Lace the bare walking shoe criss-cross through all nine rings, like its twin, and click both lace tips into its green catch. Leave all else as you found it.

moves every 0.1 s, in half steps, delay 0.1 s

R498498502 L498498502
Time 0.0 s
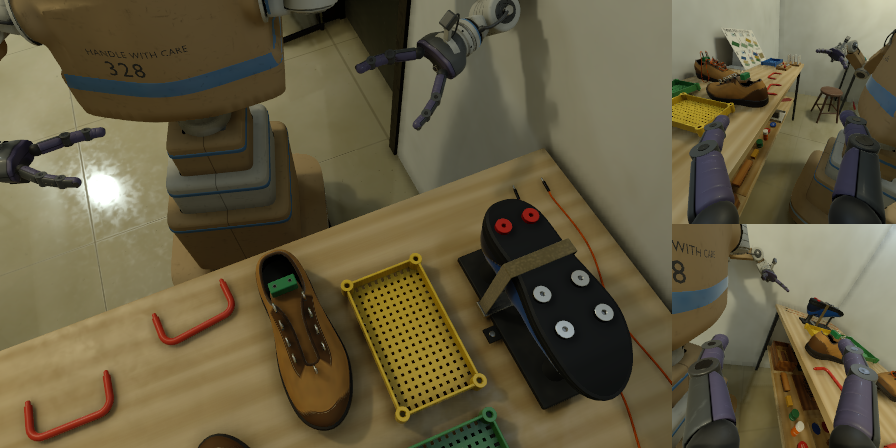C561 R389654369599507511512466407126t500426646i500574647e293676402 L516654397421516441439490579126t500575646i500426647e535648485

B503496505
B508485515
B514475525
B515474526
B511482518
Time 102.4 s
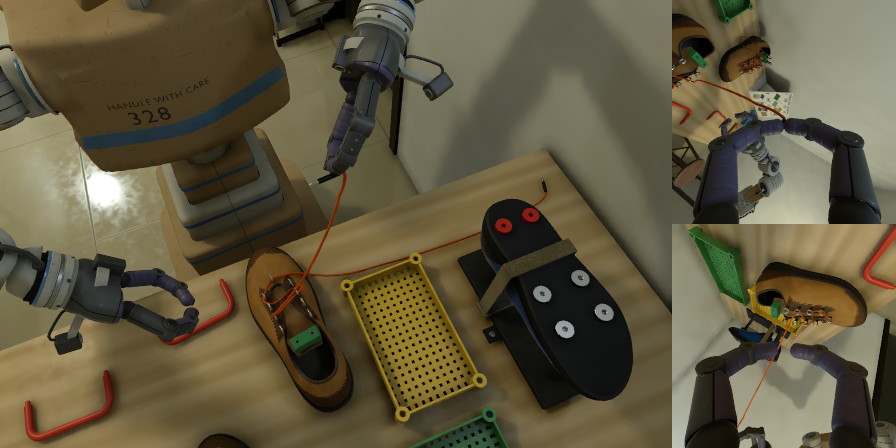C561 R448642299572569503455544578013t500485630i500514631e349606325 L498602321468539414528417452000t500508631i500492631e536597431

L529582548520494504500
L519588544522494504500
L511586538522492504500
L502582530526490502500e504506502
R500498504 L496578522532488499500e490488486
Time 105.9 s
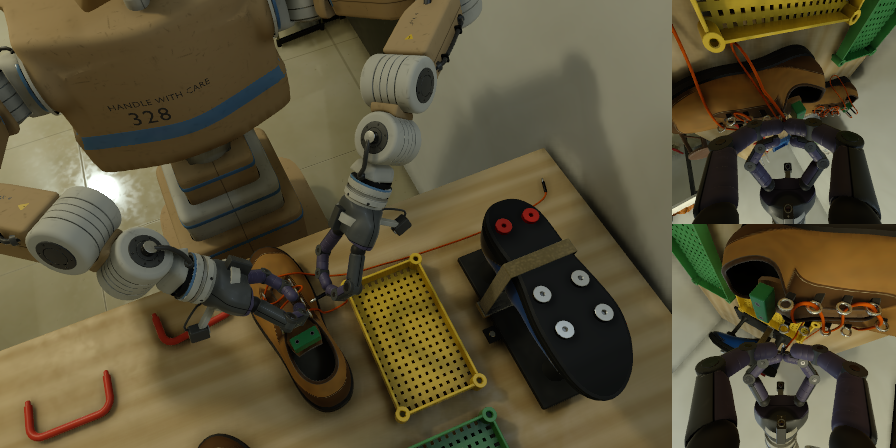C561 R479662307573569502456544578013t500485630i500514631e375616325 L488664311458566438544455422000t500508631i500492631e535616409

L500510494490508516500
hold
hold
hold
hold
hold
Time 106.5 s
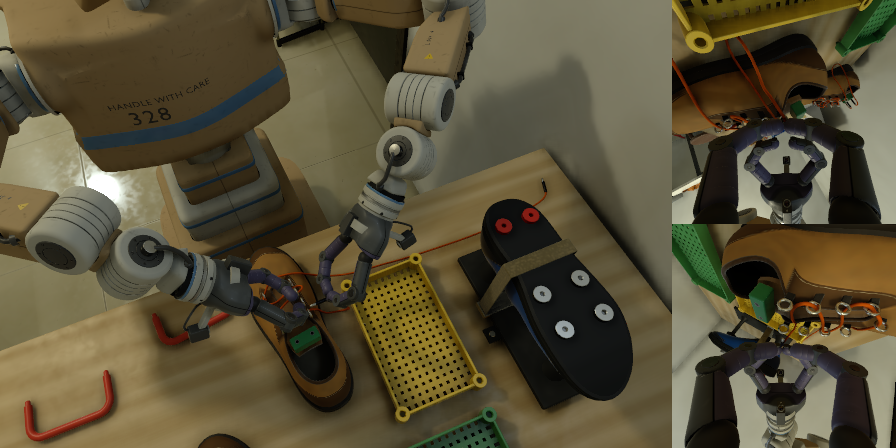C561 R479662307573569502456544578013t500485630i500514631e375616325 L488665310451560436545455423000t500508631i500492631e537620410

R496496500 L496498500
hold
hold
R496498502
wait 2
R498500502 L498502500498500502500
R498502502 L498508498
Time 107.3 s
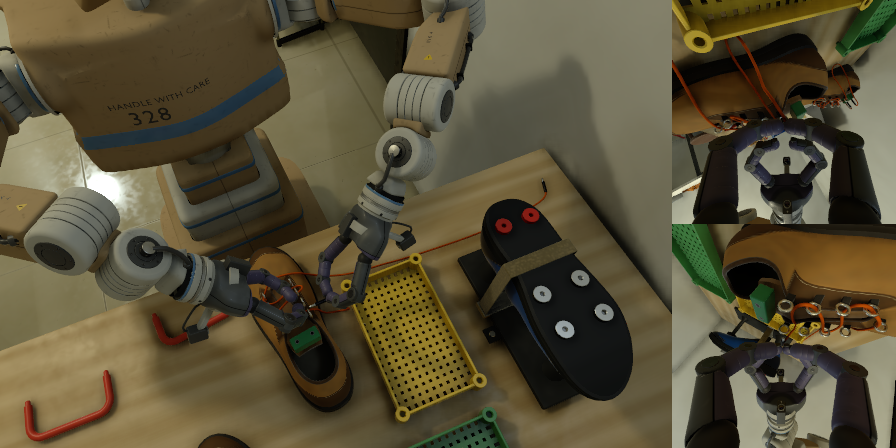C561 R479662307573569502456544578013t500485630i500514631e375616325 L488666310451559436545455423000t500508631i500492631e537621409

R498504500 L498510496498500502500
R498504500 L498508496
R500504498 L496504498
R500502498 L494500498
R498502500 L492498498
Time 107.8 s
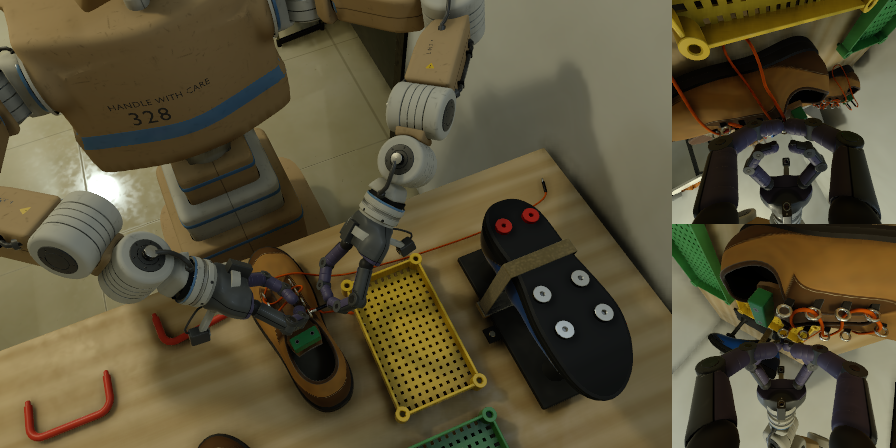C561 R479664306573569502456544578013t500485630i500514631e375617325 L488668308450558436545454423000t500508631i500492631e537623409

R498502500 L490496498
R498504500 L488496498
R500504500 L488496498
R500506498 L490496496
R500508498 L490496496
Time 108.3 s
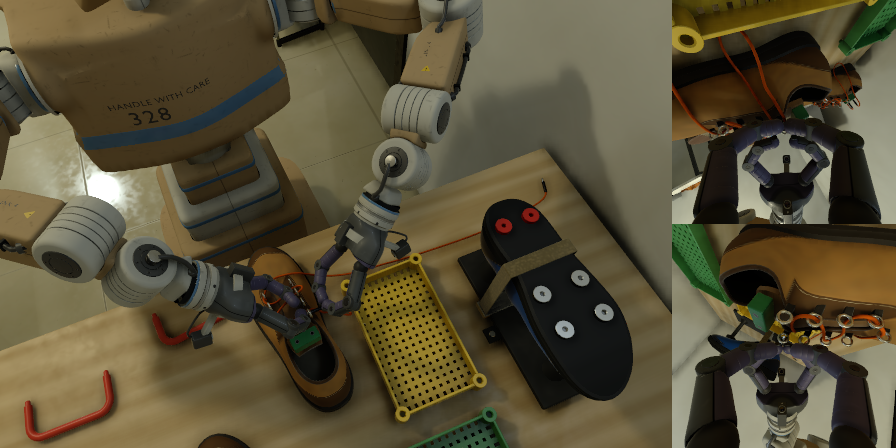C561 R480665306573569502456544578013t500485630i500514631e376618325 L486668307450558436545455423000t500508631i500492631e536623407

R498508498 L488496498
R498508498 L488496498
R498504498 L488496498
R500502500 L490496496
hold
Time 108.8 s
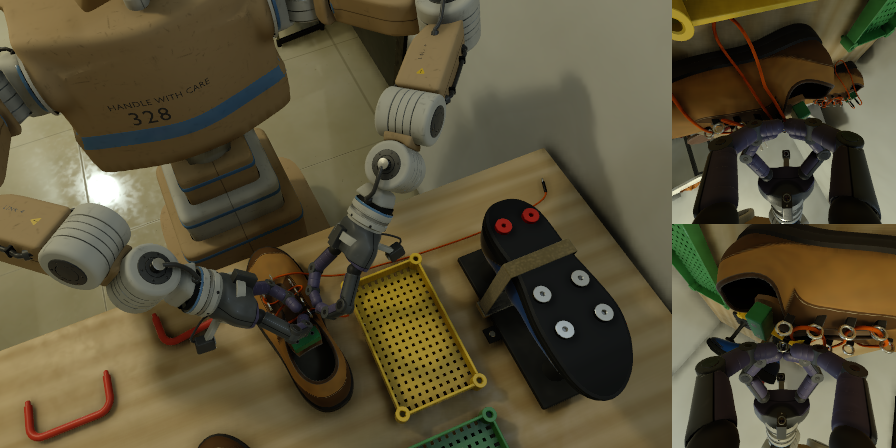C561 R480667305573569502456544578013t500485630i500514631e376619325 L483668306450558436545454423000t500508631i500492631e535622406

hold
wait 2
Rt500506500i500495500
hold
Rt500506500i500495500
Rt500504500i500494500
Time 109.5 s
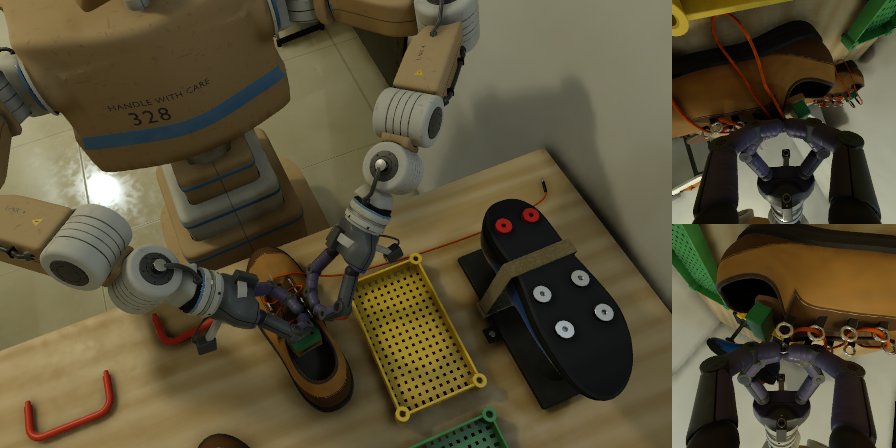C561 R480668305573569502456544578003t500491630i500510631e377619325 L483668306450558436545454423000t500508631i500492631e535622405

R496498502t500499500i500495500
Rt500501498i500496497
Rt500505496i500492494 L496496502
Rt500504497i500496496
Rt500505497i500493496
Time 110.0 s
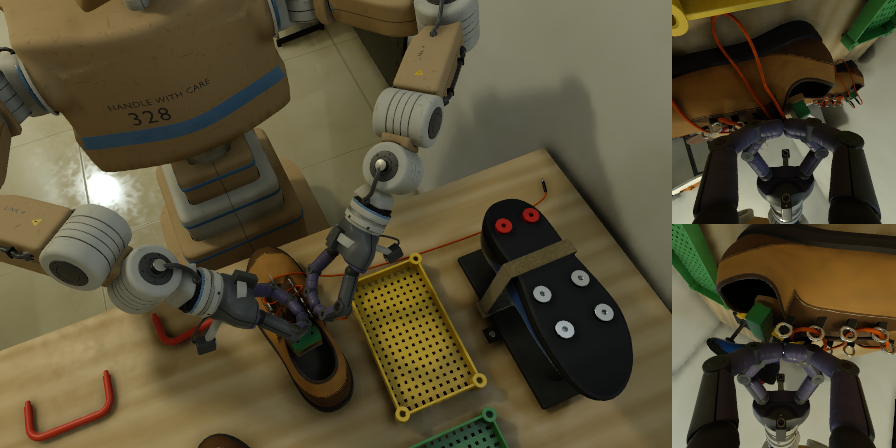C561 R480668305573569502456544578000t500491630i500508631e376619325 L483668306450558436545454423000t500508631i500492630e535622405

hold
Rt500506497i500491495
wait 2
Lt500488491i500518488
Lt500495495i500508494
Lt500504499i500497499
Lt500507500i500493500
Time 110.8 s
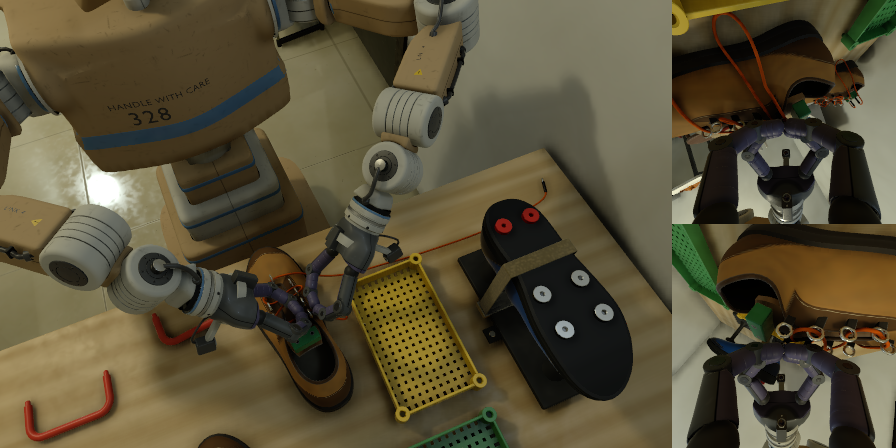C561 R480668305573569502456544578000t500491630i500508631e376619325 L483668306450558436545454423000t500509630i500493630e535622405

Lt500507500i500492501
Lt500504500
Lt500501500i500498501
hold
R494496500 Lt500499500
R488496496 L500496504
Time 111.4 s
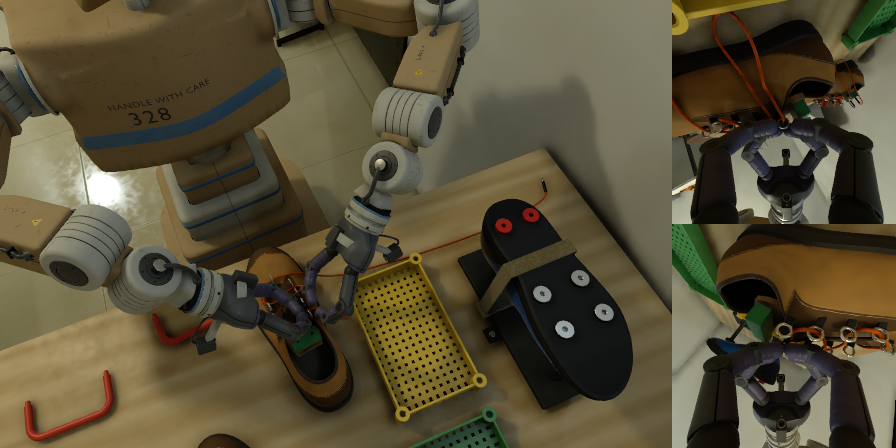C561 R480668304573569502456544578000t500491630i500508631e376619325 L483667306450558436545454423013t500515630i500485631e535622405

R482496494 L502494506
R480494494 L502492508
R478494492 L504490508
R478494494 L504486512
R480490496 L504478516
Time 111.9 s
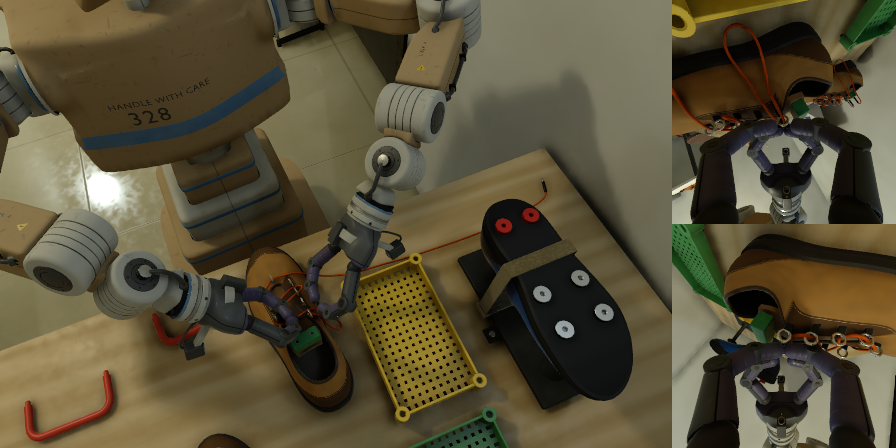C561 R475667302573569502456544578000t500491630i500508631e372619323 L484666307450558436545454423013t500515630i500485631e536622407

R482484500 L500472518
R480474506500498496500 L494462518
R474464508500494490500 L482448520
R468456511498492486500e450496491 L468442517500500496500
R466456511498492484500e446500491 L458450509502496490500
